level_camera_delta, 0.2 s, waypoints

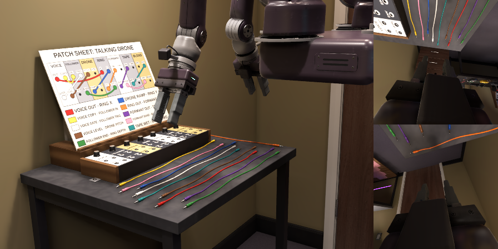R 223 230 1376, 32 87 38, -77 0 64, 41. L -60 235 1032, -31 87 -39, 77 -1 -64, 40. Base. Camera 409, -1 24 97, 100 3 0

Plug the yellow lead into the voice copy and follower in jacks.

R501500499500500500500 L501500499500500500500 B540522522
